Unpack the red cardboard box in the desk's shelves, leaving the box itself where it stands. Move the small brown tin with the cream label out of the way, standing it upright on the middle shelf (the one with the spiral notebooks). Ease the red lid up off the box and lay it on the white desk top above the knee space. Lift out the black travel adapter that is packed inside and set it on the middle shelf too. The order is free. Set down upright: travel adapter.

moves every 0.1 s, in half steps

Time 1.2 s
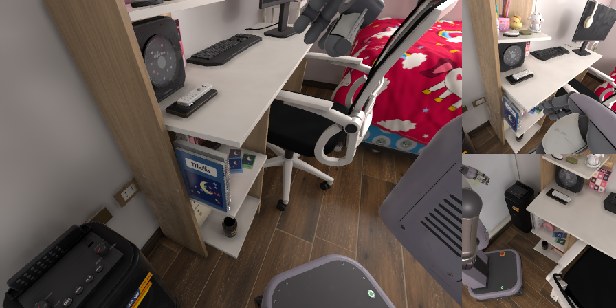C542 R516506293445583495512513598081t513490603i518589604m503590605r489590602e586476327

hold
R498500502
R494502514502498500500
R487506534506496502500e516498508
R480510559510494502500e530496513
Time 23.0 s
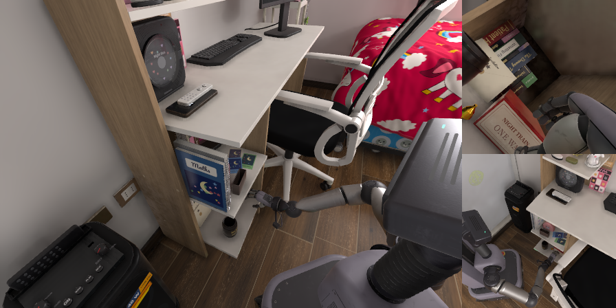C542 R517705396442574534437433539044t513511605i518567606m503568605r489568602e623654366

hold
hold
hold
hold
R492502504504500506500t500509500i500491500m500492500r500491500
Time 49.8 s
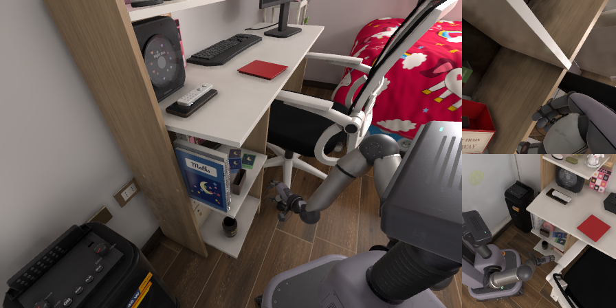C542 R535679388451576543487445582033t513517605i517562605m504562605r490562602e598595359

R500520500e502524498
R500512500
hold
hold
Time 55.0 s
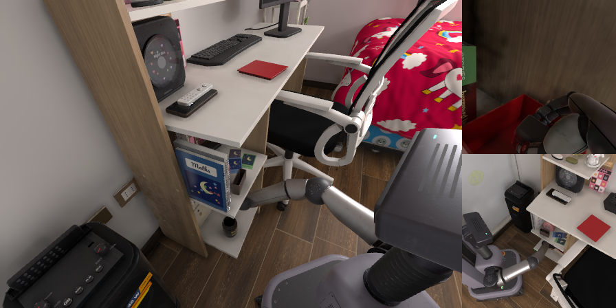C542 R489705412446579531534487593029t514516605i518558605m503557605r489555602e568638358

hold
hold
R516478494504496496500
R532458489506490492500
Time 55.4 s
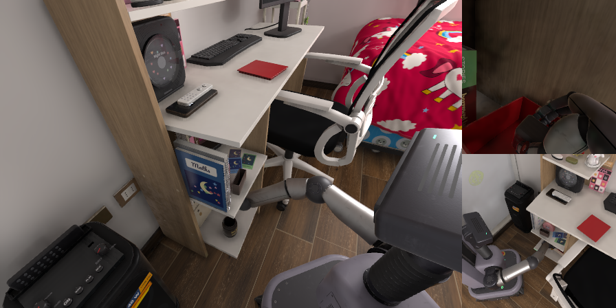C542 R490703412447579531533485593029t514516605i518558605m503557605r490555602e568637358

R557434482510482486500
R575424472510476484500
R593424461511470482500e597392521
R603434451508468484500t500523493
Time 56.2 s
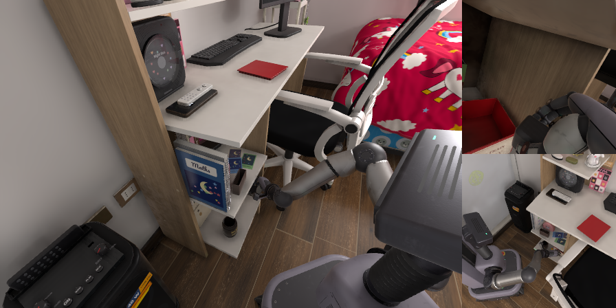C542 R521682397450583524503475597029t513516604i518558605m503557605r490555602e597606363

R576402446494494494500
R561390454492498494500
R549378463492500494500e580418430
R537372471492500496500
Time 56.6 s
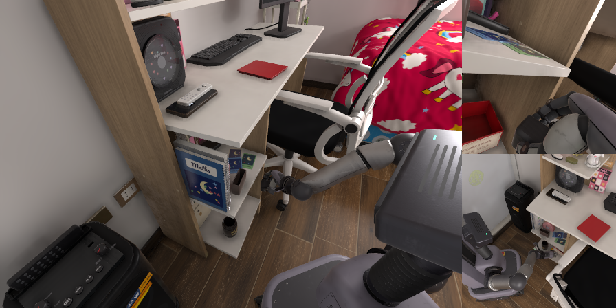C542 R531664390453586520501478598029t513516604i518558605m503557605r490555602e612591353

R527366479492500496500
R514364484492498496500
R494364492490496498500
R474370501488494502500
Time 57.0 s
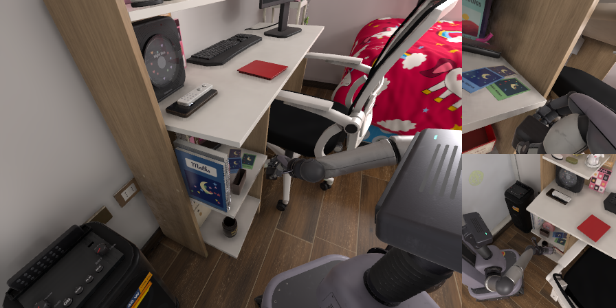C542 R533641387454588515500483599029t513516604i518558605m503557605r490555602e622581341

R443390516486490504500
R417414528486488508500
R393450539486486508500
R381478545488488510500
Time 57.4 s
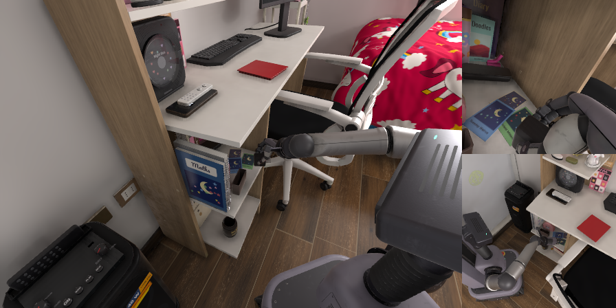C542 R519628392451587505494491599029t513516604i518558605m503557605r490555602e616581342

R377502548488490508500t499524493
R374516550490494508500
R374522552492496506500
R376526550494498504500
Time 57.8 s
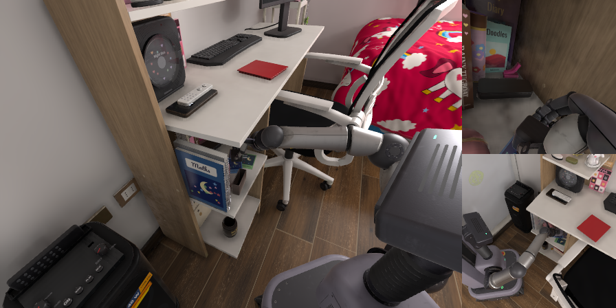C542 R498630400448585497490497599029t512516604i518558605m503557605r490555603e597589351

R391530545494498502500
R411534537
R441536526498500500500
R468536515
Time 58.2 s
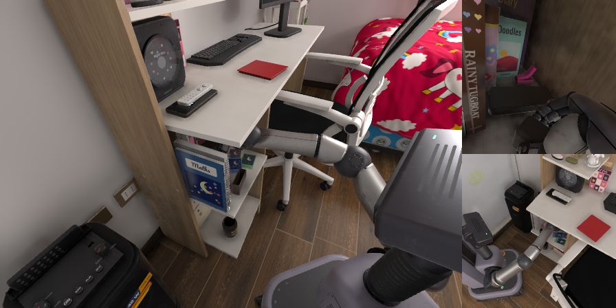C542 R484635405448585494489500599029t512516604i518558605m503557605r490555603e580601354

R488524506
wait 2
Rt500518496i499490498m500496499
Rt500506499i500497499m500499499r500499500
Rt500499500i500501500m500501500r500501500
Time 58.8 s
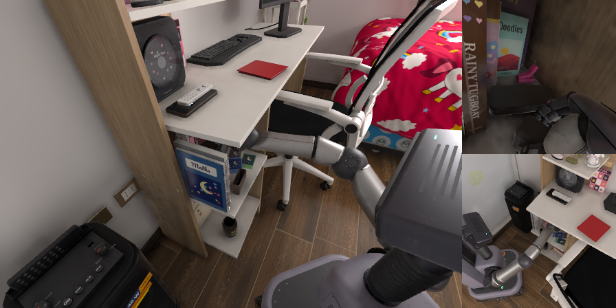C542 R483637406447585495490500599030t513515604i518558605m503557605r490555602e578602354

Rt500498500i500502500m500502500r500503500
R498506498t500497500i500503500m500504500r500504500
Rt500497500i500504500m500505500r500505500
Rt500495500i500508500m500509500r500511500
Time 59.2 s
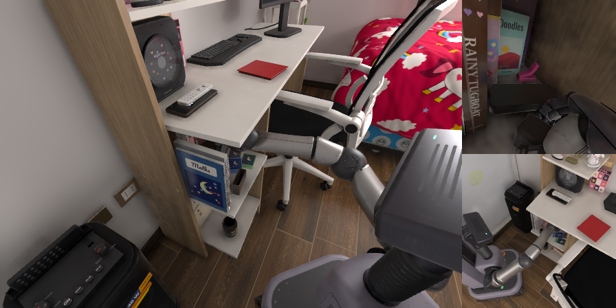C542 R483638406447585494490500599037t513512604i518561605m503561605r490559603e578603354

Rt500497500
hold
hold
hold
R502496496t500501500
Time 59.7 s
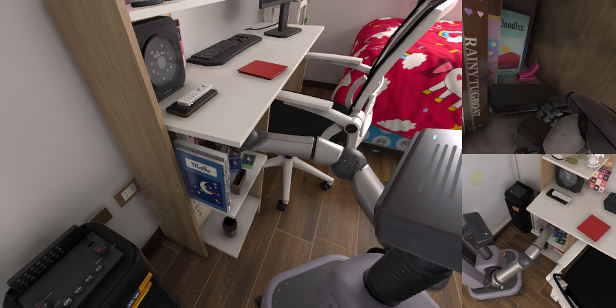C542 R483638406447585494490500599047t513509604i518568605m503568605r490569602e578603354

R502492494
R504478492
R508462492
R530452489
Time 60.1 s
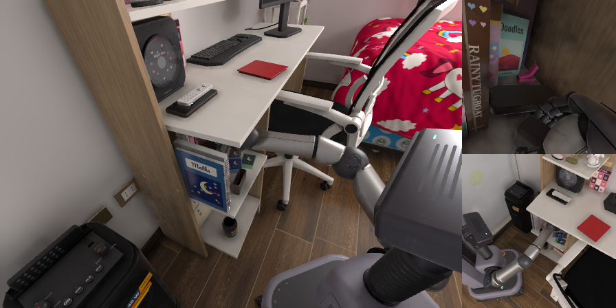C542 R484635405447585495490500599046t513510604i518568605m503568605r490569602e579601353

R554450486
R585458480498500498500
R603470473
R613482463496498498500
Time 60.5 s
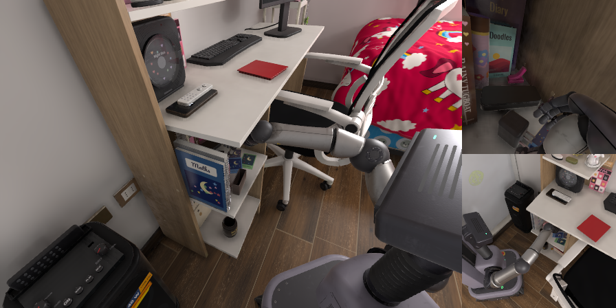C542 R495628402448585494490500599046t513510604i518568605m503568605r490569602e591594353

R615490453494498498500e623458484
R612496443494496496500e619466475
R608500435494496496500
R602498435
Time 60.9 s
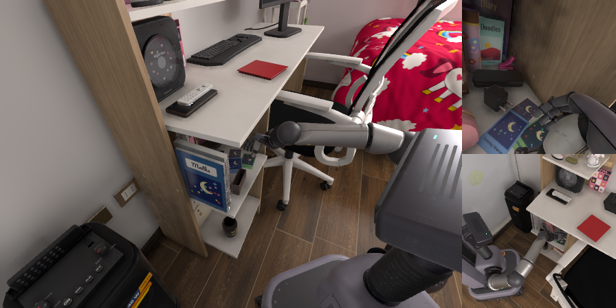C542 R514627394449586491488503599046t513510604i518568605m503568605r490569602e612587350

R598494439496498498500
R581490452
R561490464498500498500
R535494479
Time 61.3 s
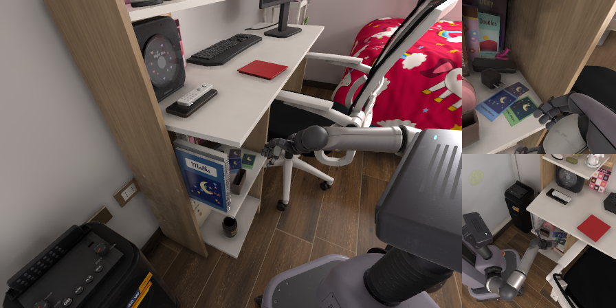C542 R529626385449586490488504599046t513510604i518568605m503568605r490569602e627587345

hold
hold
hold
R500498500
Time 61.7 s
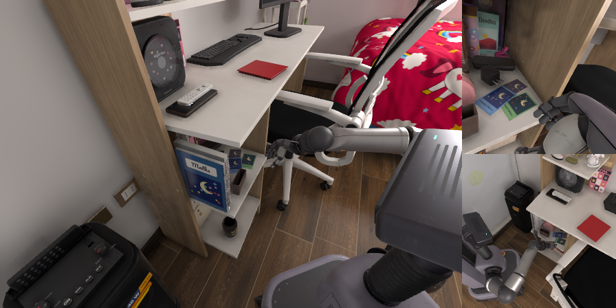C542 R531626384450586490488505599046t513510604i518568605m503568605r490569602e629587345

hold
hold
hold
hold
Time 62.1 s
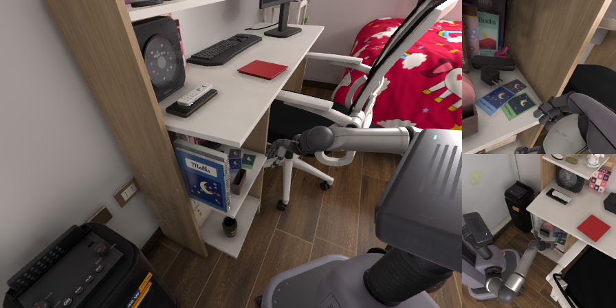C542 R531626384450586490488505599046t513510604i518568605m503568605r490569602e629587345

hold
hold
hold
hold
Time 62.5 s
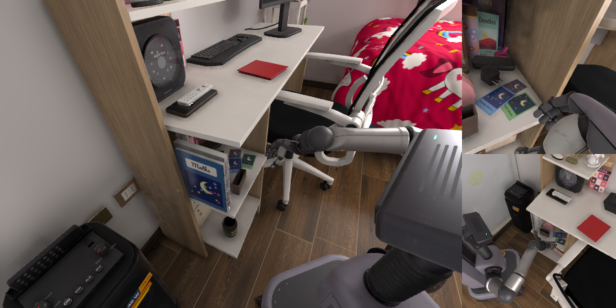C542 R531626384450586490488505599046t513510604i518568605m503568605r490569602e629587345

done
